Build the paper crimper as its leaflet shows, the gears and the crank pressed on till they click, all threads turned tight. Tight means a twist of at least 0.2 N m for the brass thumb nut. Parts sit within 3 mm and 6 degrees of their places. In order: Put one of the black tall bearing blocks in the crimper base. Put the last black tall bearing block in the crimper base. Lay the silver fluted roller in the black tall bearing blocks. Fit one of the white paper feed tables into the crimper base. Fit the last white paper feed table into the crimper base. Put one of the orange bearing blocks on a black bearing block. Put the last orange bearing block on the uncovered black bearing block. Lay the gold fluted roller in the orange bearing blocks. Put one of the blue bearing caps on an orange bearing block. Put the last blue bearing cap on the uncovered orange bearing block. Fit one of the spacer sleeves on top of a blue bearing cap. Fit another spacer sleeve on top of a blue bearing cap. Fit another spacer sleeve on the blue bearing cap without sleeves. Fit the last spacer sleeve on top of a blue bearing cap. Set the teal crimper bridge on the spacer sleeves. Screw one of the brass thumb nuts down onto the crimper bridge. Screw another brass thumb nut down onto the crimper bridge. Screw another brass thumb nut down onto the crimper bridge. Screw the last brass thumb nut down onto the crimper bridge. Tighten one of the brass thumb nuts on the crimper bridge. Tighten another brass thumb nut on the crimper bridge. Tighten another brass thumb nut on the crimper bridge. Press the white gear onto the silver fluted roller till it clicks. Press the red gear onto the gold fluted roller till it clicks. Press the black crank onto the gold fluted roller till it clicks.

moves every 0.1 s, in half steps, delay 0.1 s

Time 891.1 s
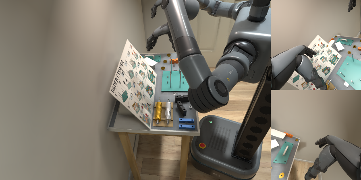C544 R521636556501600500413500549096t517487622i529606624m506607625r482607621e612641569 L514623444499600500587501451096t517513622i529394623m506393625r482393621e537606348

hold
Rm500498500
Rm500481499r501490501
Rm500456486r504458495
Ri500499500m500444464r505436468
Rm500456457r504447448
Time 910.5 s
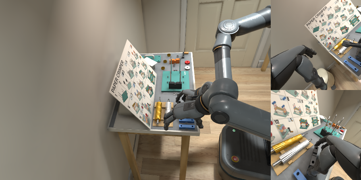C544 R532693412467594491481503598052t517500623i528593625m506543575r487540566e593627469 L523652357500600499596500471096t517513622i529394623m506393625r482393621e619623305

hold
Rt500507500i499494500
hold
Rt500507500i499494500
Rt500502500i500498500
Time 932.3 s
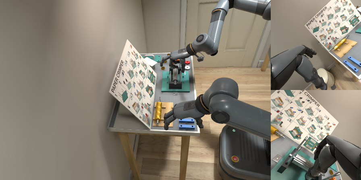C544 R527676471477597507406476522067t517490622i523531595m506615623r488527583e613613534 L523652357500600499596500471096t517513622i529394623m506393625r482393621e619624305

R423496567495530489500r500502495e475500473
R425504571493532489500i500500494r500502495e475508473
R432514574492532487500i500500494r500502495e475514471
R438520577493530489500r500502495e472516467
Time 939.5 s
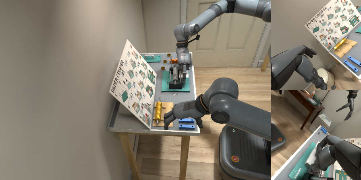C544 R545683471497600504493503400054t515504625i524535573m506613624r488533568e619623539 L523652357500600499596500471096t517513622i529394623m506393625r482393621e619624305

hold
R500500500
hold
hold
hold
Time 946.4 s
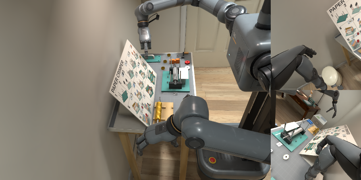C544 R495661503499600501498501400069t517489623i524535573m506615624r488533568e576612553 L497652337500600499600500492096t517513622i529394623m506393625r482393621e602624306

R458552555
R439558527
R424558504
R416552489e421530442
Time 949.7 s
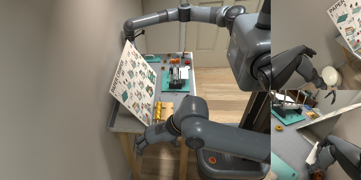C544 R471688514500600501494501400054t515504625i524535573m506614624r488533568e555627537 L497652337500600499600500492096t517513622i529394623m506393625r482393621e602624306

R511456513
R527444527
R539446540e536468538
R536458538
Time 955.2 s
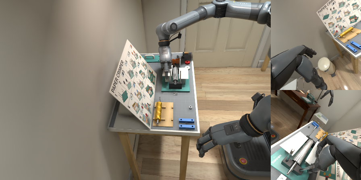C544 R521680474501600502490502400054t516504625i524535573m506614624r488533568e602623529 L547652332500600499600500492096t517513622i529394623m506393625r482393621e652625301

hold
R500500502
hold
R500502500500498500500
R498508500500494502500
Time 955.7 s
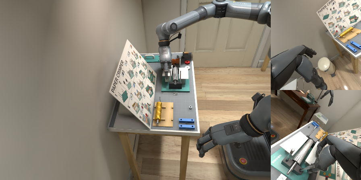C544 R521680474501600502490502400054t516504625i524535573m506614624r488533568e602623529 L547652332500600499600500492096t517513622i529394623m506393625r482393621e652625301

R498512502502492502500
R498512502
R498510500
R500512500
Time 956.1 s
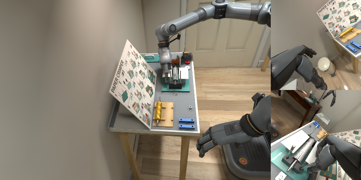C544 R521682475501600503495503400054t516504625i524535573m506614624r488533568e601625528 L547652332500600499600500492096t517513622i529394623m506393625r482393621e652625301

R500508500
hold
R500500500
hold
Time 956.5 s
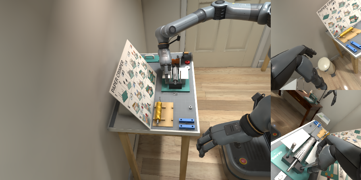C544 R521684474500600503494503400054t516504625i524535573m506614624r488533568e601625527 L547652332500600499600500492096t517513622i529394623m506393625r482393621e652625301

hold
R502506500500500504500
R502510500499502506500
R502508500
hold
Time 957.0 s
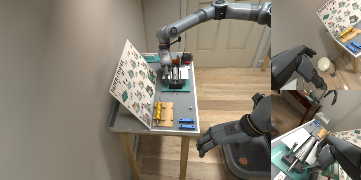C544 R521685474498600502493502400053t516504625i524535573m506614624r488533568e602626529 L547652332500600499600500492096t517513622i529394623m506393625r482393621e652625301

hold
Rt504495500m500502499
Rt506497500m500502498
Rt506499501
Rt505498500m500502498
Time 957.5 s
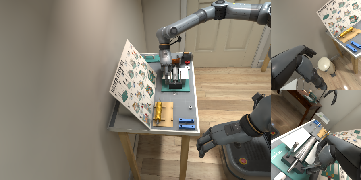C544 R521685474498600502494502400058t520501626i524535573m506616623r488533568e602626529 L547652332500600499600500492096t517513622i529394623m506393625r482393621e652625301

Rt499498500m500501500
Rt496496499m500499501
Rt495497499
Rt496497499
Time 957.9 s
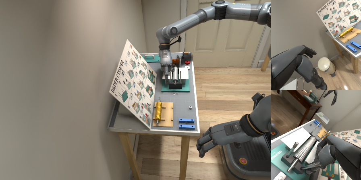C544 R521685474498600502494502400061t519498625i524535573m506616623r488533568e602626529 L547652332500600499600500492096t517513622i529394623m506393625r482393621e652625301

Rt498497499
hold
Rt500499500
hold
R500498500
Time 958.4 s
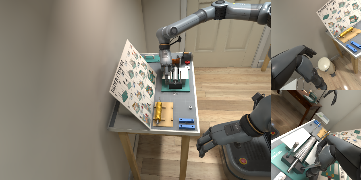C544 R521685474498600502494502400064t517495624i524535573m506616623r488533568e602626529 L547652332500600499600500492096t517513622i529394623m506393625r482393621e652625301

R500478500
R500456500e500474502
R500440502
R500434502t500498499
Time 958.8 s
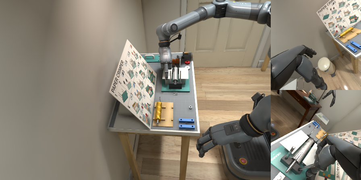C544 R521679474498600502494502400063t517495624i524535573m506616623r488533568e602624529 L547652332500600499600500492096t517513622i529394623m506393625r482393621e652624301

R502442500t500496499
R500458500t499495499
R500478500
Rt500498499
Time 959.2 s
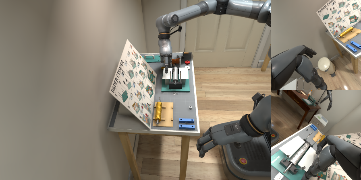C544 R521668474498600502494502400068t516491623i524535573m506616623r488533568e602619530 L547652332500600499600500492096t517513622i529394623m506393625r482393621e652624301

hold
Rt500499500
hold
Rt500499500i500500513m500493501
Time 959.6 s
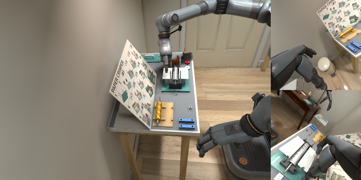C544 R521668474498600502494502400069t516490623i524535573m506616623r488533568e602619530 L547652332500600499600500492096t517513622i529394623m506393625r482393621e652624301

Rt500499500i500513540m500465499r500501499
Rt501498499i503545552m500440480r500504499
Ri505567537m500439456r499506499
Ri505556513m500462458r499506500
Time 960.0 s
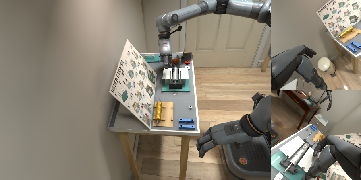C544 R521668474498600502494502400058t517489622i525559621m506568615r487535567e602619530 L547652332500600499600500492096t517513622i529394623m506393625r482393621e652624301

Ri503532498
Rt500499500m500497492r500502500
Rm500499494
Rm500500495
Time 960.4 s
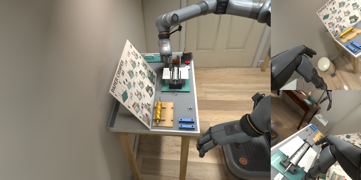C544 R521668474498600502494502400070t517487622i529604624m506544579r487540567e602619530 L547652332500600499600500492096t517513622i529394623m506393625r482393621e652624301

Ri500501500
hold
hold
R494506517500514498500t500503501i499492502
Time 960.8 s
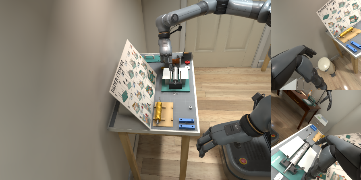C544 R521668474498600502494502400071t517487622i529606624m506544575r487540567e602619530 L547652332500600499600500492096t517513622i529394623m506393625r482393621e652624301

R488510534499530494500t500508502i499488502
R487516548499544490500t500511502i499492501
R488520556497552490500i500496500e527494529
R493522559497554490500t500505500i500498499e534490532
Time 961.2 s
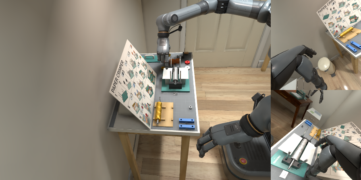C544 R519671482504600501469502405057t517496624i528595625m506544575r487540567e604619532 L547652332500600499600500492096t517513622i529394623m506393625r482393621e652624301

R499520559495554491500t500503500i500497500
R506522558493554493500t500518501i498481500m500500498r500500498
R513524559493554493500t500504500i500495500m500500499r500500499
R520526556493554493500t500498499i500503499m500500501r500500501
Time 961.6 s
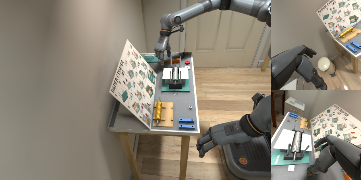C544 R519675494509599494434502425041t517506625i527585626m506544574r487540566e612617540 L547652332500600500600500492096t517513622i529394623m506393625r482393621e652624301

R524524552491554493500t500491499m500500501r500500501
R532526549491554493500i501507500
R536524548491554495500i500502500e558478530
R539526546489554495500e559474526
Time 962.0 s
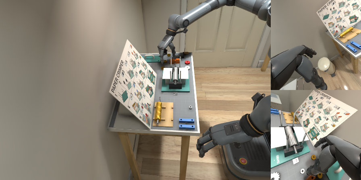C544 R525681506510598484410503457052t517500624i528593625m506544575r487540567e624615548 L547652332500600499600500492096t517513622i529394623m506393625r482393621e652624301

R541526544488554497500e561482523
R541526542488554499500
R540524538490552499500
R533520528492542499500
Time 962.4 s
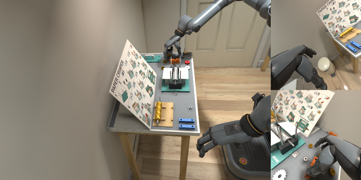C544 R533686515503596474400502496052t517499624i528593625m506544575r487540567e637611553 L547652332500600499600500492096t517513622i529394623m506393625r482393621e652624301

R522516520492530499500
R511508509496516500500
hold
hold
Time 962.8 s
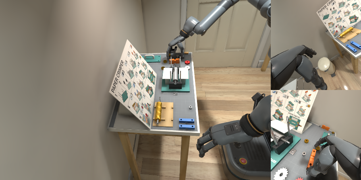C544 R538689518498595470401502514052t517499624i528593625m506544575r487540567e644611555 L547652332500600499600500492096t517513622i529394623m506393625r482393621e652624301

hold
R498514502
R498530502
R500534500
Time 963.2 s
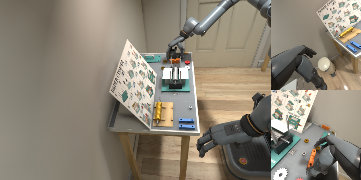C544 R537691518498595470401502514052t517499624i528593625m506544575r487540567e644612555 L547652332500600499600500492096t517513622i529394623m506393625r482393621e652624301

R500528500
R500516500
hold
R500500500
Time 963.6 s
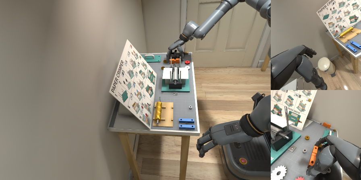C544 R537696518498595470401502514052t517499624i528593625m506544575r487540567e642614555 L547652332500600499600500492096t517513622i529394623m506393625r482393621e652624301

hold
Rt500502500i500496500
Rt500504500i499494500
Rt500504500i499494500
Rt500504500i500494500
Rt500502500i500497500
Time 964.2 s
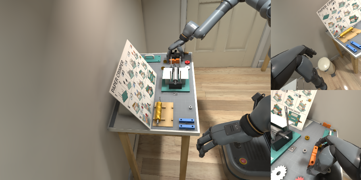C544 R537696518498595470401502514047t517502624i527588625m506544575r487540567e642614555 L547652332500600499600500492096t517513622i529394623m506393625r482393621e652624301

Rt500507500i499492500m500500498r500500498
Rt500512501i499488500m500500497r500500497
Rt501514501i499487500
R500494500t502515500i499486499m500500497r500500497
R500474500m500500497r500500497
R500446496500502500500m500500497
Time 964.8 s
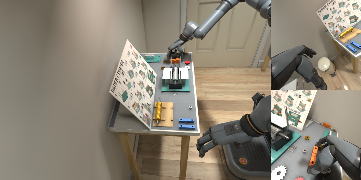C544 R537696518498595470401502514045t516503624i527586625m506544572r487540564e642614555 L547652332500600499600500492096t517513622i529394623m506393625r482393621e652624301

R498420484500504500500m500500497r500500497
R497404470500506500500
R495400458500508500500m500500497r500500497
R494404448500508500500
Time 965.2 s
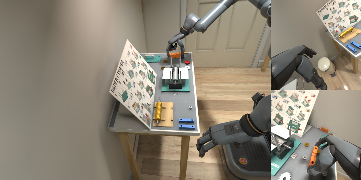C544 R537677514496595470402502518045t516503624i527586625m506544568r487540560e645608554 L547652332500600499600500492096t517513622i529394623m506393625r482393621e652624301

R493412436500508498500m500500497r500501498
R492422426500508498500e471482489
R491442419500506500500
R491464417500506500500m500501498r500501499
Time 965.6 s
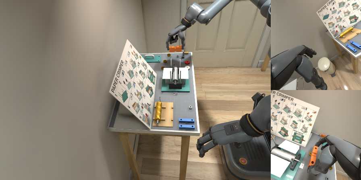C544 R535661502495595470403503523045t516504624i527586625m506544565r487541558e642605553 L547652332500600499600500492096t517513622i529394623m506393625r482393621e652624301

R493494438
R496516464500502500500
R498518486
R500508496
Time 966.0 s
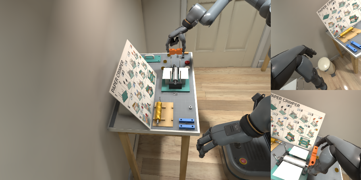C544 R534659488495595470404503526045t516504624i527586625m506545563r487542557e633606551 L547652332500600499600500492096t517513622i529394623m506393625r482393621e652624301

hold
hold
R500504500500502500500
R500508500
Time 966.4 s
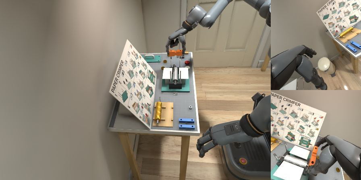C544 R533659488494595470404503527045t516504624i527586625m506545563r487542557e633607551 L547652332500600499600500492096t517513622i529394623m506393625r482393621e652624301

R502510498500502500500
R502510498
R500510500
R500508500
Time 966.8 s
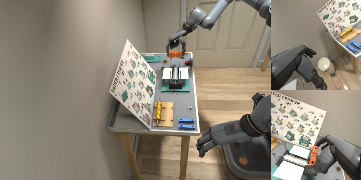C544 R534662487494595470404502528045t516504624i527586625m506545563r487542557e633608551 L547652332500600499600500492096t517513622i529394623m506393625r482393621e652624301

hold
hold
hold
R500522500t503514500r500501500
R500546500
